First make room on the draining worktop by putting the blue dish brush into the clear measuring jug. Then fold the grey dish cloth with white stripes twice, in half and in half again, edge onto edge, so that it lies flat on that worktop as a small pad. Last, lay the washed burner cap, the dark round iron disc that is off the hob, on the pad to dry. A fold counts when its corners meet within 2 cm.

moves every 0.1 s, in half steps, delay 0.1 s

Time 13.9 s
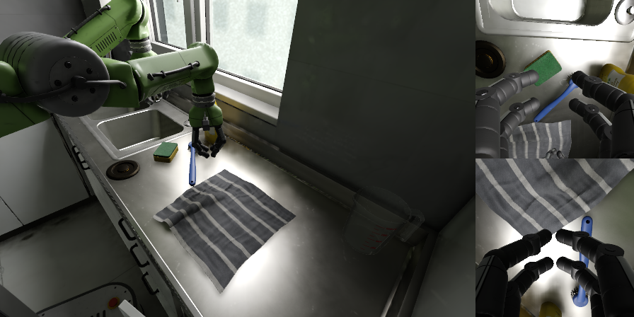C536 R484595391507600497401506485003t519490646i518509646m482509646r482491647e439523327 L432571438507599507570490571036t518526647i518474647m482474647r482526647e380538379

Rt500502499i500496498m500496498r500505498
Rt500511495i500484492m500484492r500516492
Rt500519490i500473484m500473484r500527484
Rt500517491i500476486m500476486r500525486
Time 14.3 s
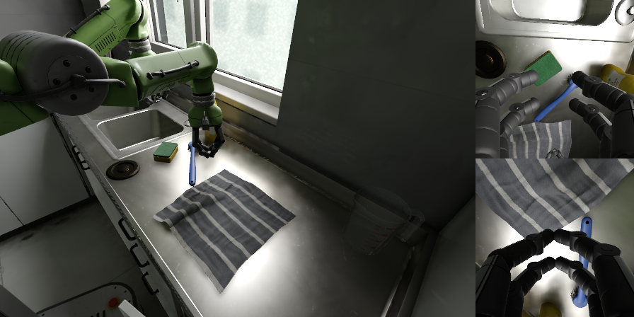C536 R484594391507600496401506485000t519494646i518505646m482505646r482494646e440522327 L432571438507599508570490571036t518526647i518474647m482474647r482526647e380538379

R489508499504500502500t500510494i500483490m500483490r500517490
R474520503507500504500t500494498i500502497m500502497r500498497e491534491 Le502498501
R462530508511500505500t500479501i500520501m500520501r500480501
R457534510512500508500t500477502i500525503m500525502r500476502
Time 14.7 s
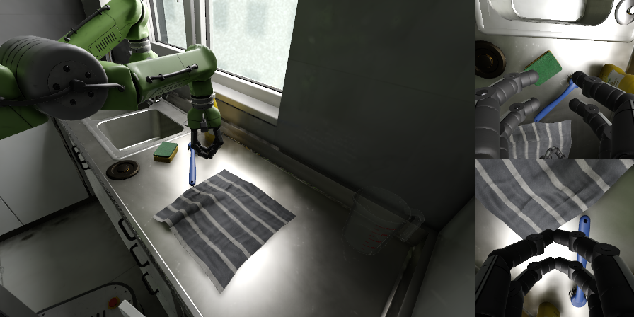C536 R480597392505600499401505485000t519491645i518506644m482507644r482493644e437528325 L432571438507599508570490571036t518526647i518474647m482474647r482526647e380538379

R459536511512500508500t500484501i500521503m500520502
R457542510512502508500t500494500i500510501
R463544511511500505500m500503500r500497500
R471546510509500504500
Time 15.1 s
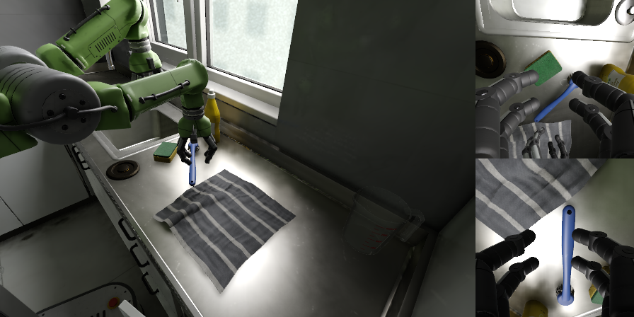C536 R473605395501600506401501486041t519471646i518528647m482528646r482471647e435533323 L432571438507599507570490571036t518526647i518474647m482474647r482526647e380538379

R481548506
R491548505t500501500i500499500m500499500r500501500
R496544503
R499540502
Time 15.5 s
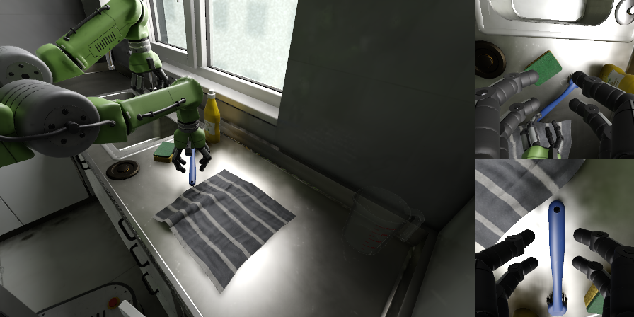C536 R468616397498600510401500486042t519471646i518529647m482529646r482471647e434538324 L432571438507599508570489571036t518526647i518474647m482474647r482526647e380538379

R498534499
R498528499
R498518499
hold
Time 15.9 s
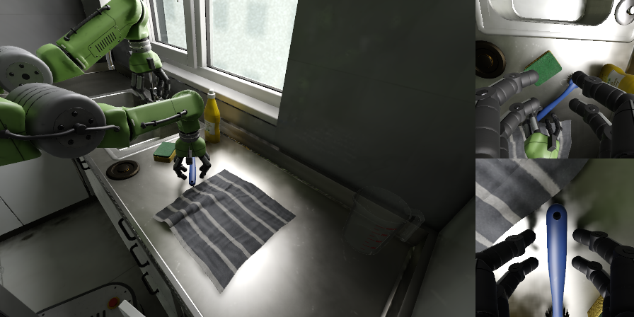C536 R468623397498600510401500486041t519472646i518528647m482528646r482472647e434539325 L432571438507599508570490571036t518526647i518474647m482474647r482526647e380538379

hold
hold
R497502496t500504500i500496500m500497500r500505500
R495502496t500505500i500495500m500495500r500506500
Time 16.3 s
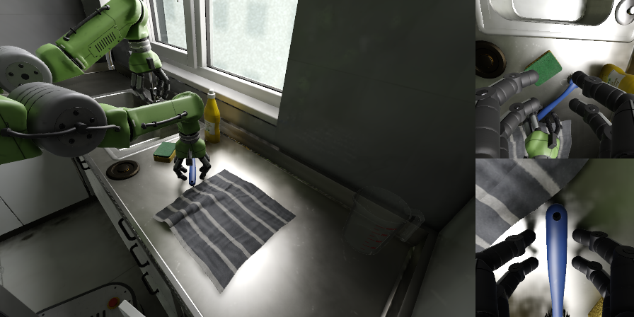C536 R468623398498600510401500486040t519472646i518528647m482528646r482472647e435539326 L432571438507599508570490571036t518526647i518474647m482474647r482526647e380538379

Rt500505500r500506500
Rt500505500i500495500m500496500r500506500
Rt500505500i500495500m500496500r500506500
Rt500505500m500496500r500506500
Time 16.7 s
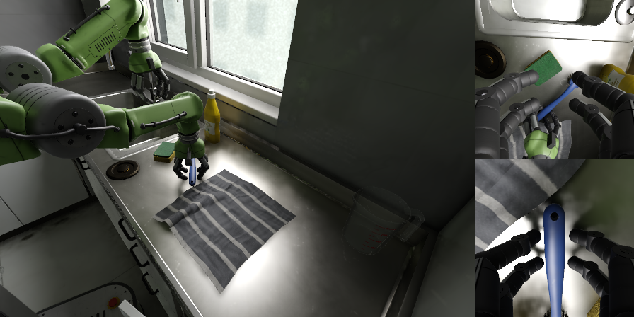C536 R468623398498600510401500486027t519480646i518523646m482522646r482480647e434539326 L432571438507599508570490571036t518526647i518474647m482474647r482526647e380538379

Rt500505500i500496500m500496500r500506499
Rt500505500i500496500m500496500r500506499
Rt500505500i500496500m500501500r500501499
Rt500504499i500494499m500493498r500507498
Rt500511495i500481493m500480492r500519492
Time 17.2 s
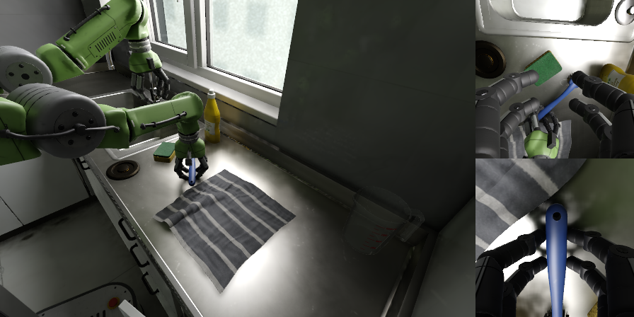C536 R468623398499599510401500486021t519484647i518521647m482521647r482483647e434539326 L432571438507599508570490571036t518526647i518474647m482474647r482526647e380538379

Rt500519490i500470486m500469486r500530485
R499498497t500521489i500468484m500468484r500532483
R499482497502498501500i500469485
R500458496500494500500t500520490
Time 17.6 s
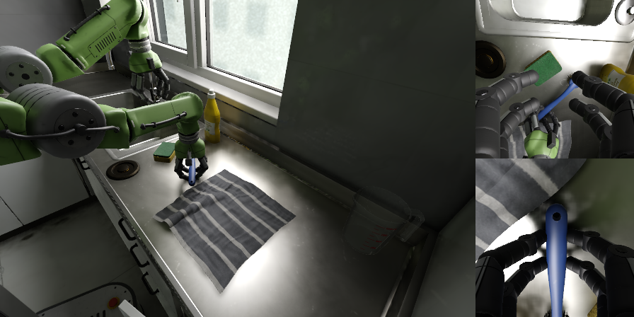C536 R468623398499600510401500486018t519486646i518519646m482519646r482485646e434539325 L432571438507599508570490571036t518526647i518474647m482474647r482526647e380538379

R506430492499486497500e500490491
R514410489497478496500e503482495
R535406479492468494500
R557412470486458488500
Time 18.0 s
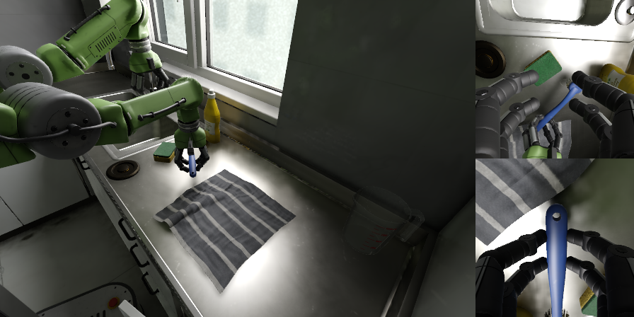C536 R469611397499600509403501477018t519486646i518519646m482519646r482485646e434538323 L432571438507599507570490571036t518526647i518474647m482474647r482526647e380538379

R575420461482450487500
R584428456478444485500e531452509
R588432452479444483500e529464505
R586432451478442480500e527474500
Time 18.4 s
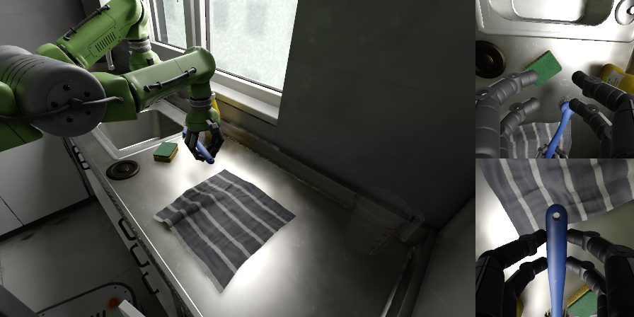C536 R483595390506600499416505446018t519486646i518519646m482519646r482485646e439528324 L432571438507599507570490571036t518526647i518474647m482474647r482526647e380538379

R589432450479444479500
R594430450478446476500
R598426450480450472500e516486486
R603426448481454466500e511500478
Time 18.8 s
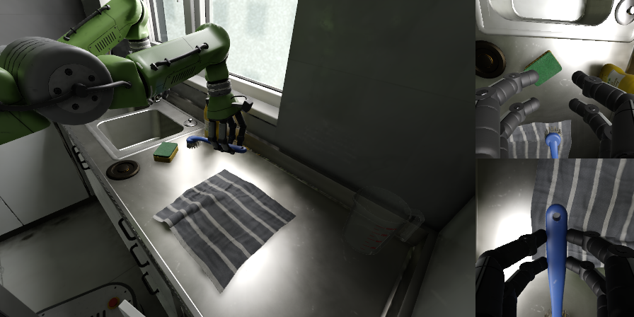C536 R503581380523597490445505417018t519486646i518519646m482519646r482485646e443523323 L432571438507599508570489571036t518526647i518474647m482474647r482526647e380538379

R607428450484460461500e505508471
R611426450488462456500 L501498494
R609428451492466454500 L510504480497498496500
R610428454492470452500 L523510462495494493500
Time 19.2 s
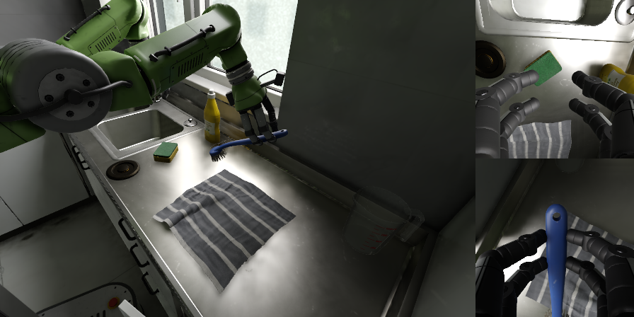C536 R526566370550586491474505403018t519486646i518519646m482519646r482485646e445524317 L432571437507599507570490571036t518526647i518474647m482474647r482526647e380538379

R610428454493472450500 L541518440490492488500
R612430453493472450500 L556524423486490484500
R615436452495472451500 L564528411484488483500
R618444451498472454500 L565530407482488482500
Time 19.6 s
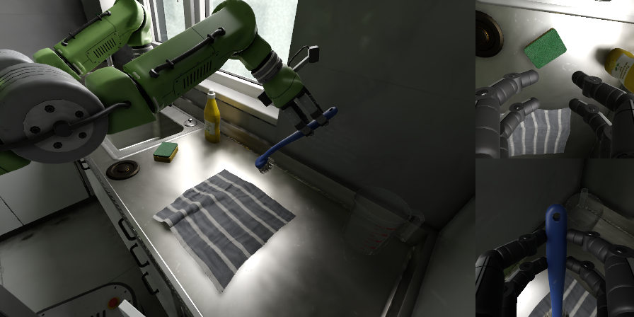C536 R550551361577564500497504400018t519486646i518519646m482519646r482485646e447529309 L440575426515599501565489575036t518526647i518474647m482474647r482526647e379540375

R616460450498476463500 L565530407482488482500
R611474450501482471500 L565530407482488482500
R603490453502486479500e549484473 L566532406480488481500
R595498455503488484500 L565532407479488483500
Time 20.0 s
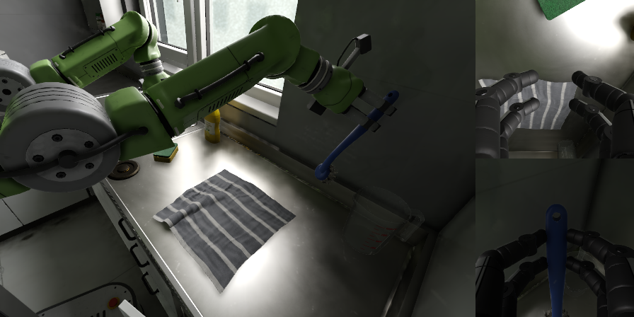C536 R574542352590542513514500401018t519486646i518519646m482519646r482485646e455532302 L455581407526596492557492582036t518526647i518474647m482474647r482526647e378543370

R586502460503490488500 L560528414479488483500
R578504463504492491500 L555526420481490484500
R559504471504494493500 L543520439486492488500
R539502479503496495500 L530514457490494493500
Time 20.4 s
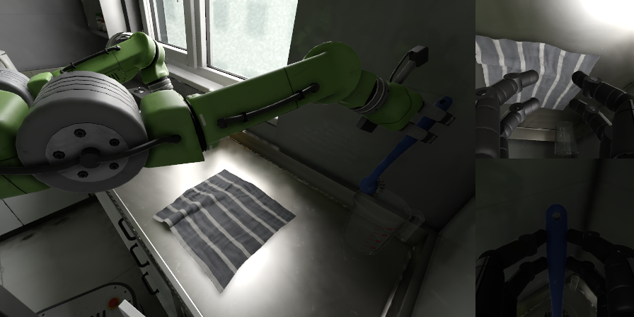C536 R593542344592534519521499402018t519486646i518519646m482519646r482485646e465526298 L468588389537591481549497587036t518526647i518474647m482474647r482526647e377547366

R519500489502498496500e517488497 L513506478494498495500e504514500
Re509496500 Le504510502
hold
L497498501
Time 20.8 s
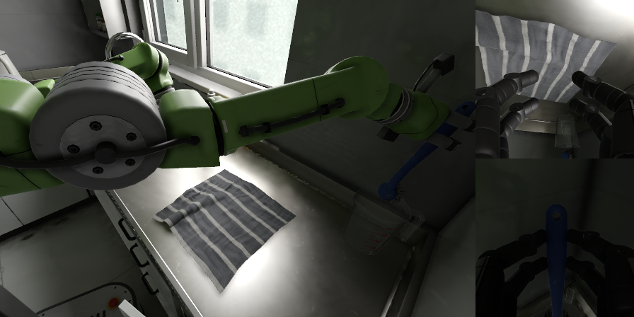C536 R599542341593531521523500403018t519486646i518519646m482519646r482485646e470524297 L473589383541588478547500588036t518526647i518474647m482474647r482526647e377550366

hold
hold
R497500501 L497500501
hold
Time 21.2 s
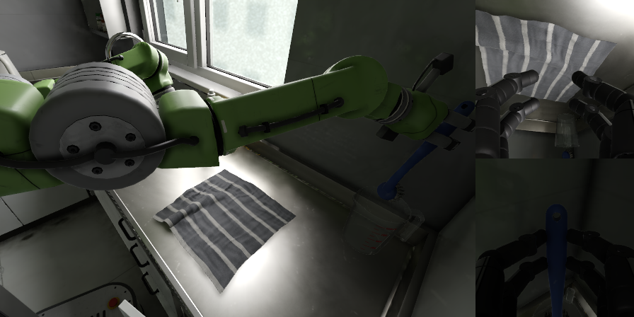C536 R599543341593531521523500403018t519486646i518519646m482519646r482485646e470524297 L473590383541588478547500588036t518526647i518474647m482474647r482526647e378550366

R495498502 L497500501
hold
hold
hold
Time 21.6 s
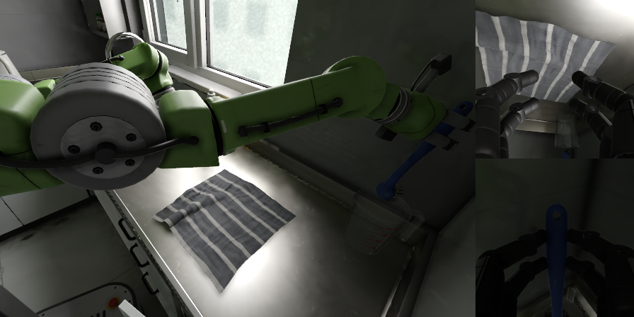C536 R599543342593531521523500403018t519486646i518519646m482519646r482485646e469524297 L473590383541588478547500588036t518526647i518474647m482474647r482526647e378550366

R504516497499500502500
R506536496
R504552497499500502500
R496560498
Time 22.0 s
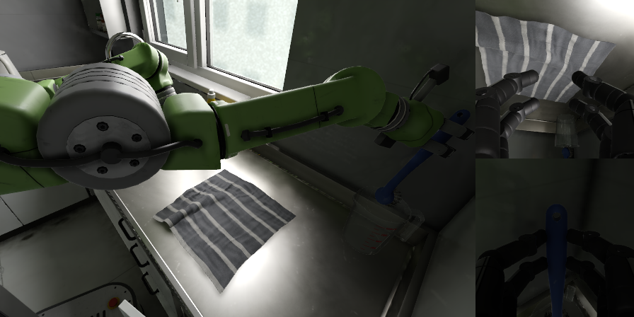C536 R600550341592532521523500403018t519486646i518519646m482519646r482485646e471525298 L473590383541588478547500588036t518526647i518474647m482474647r482526647e378550366

R492564498
R490566497
R490566497
R490564497
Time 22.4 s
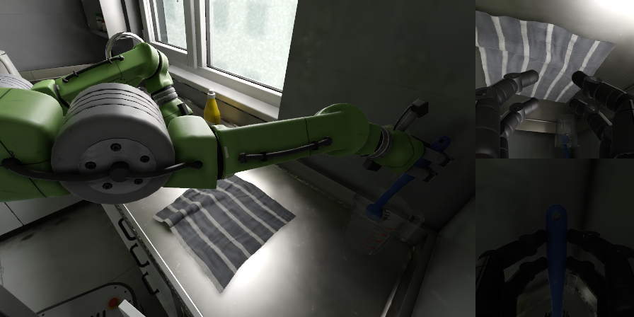C536 R599562341592532521523500403018t519486646i518519646m482519646r482485646e471529298 L473590383541588478547500588036t518526647i518474647m482474647r482526647e377550366

R490562497
R490558497
R492548498
R494536499e513490506
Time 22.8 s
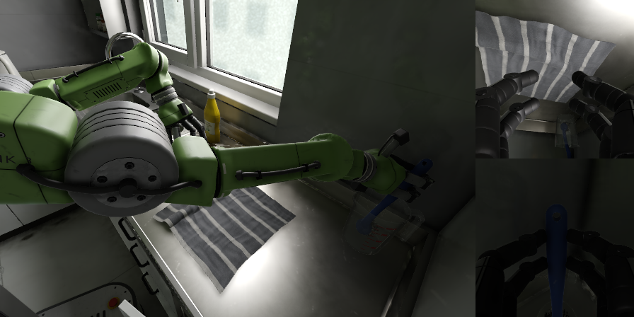C536 R598575341592532521523500403018t519486646i518519646m482519646r482485646e471534298 L473590383541588478547500588036t518526647i518474647m482474647r482526647e377550366

R495524497e515478505
R492518498e513476504
R492510498501500503500e508484502
Re502494501
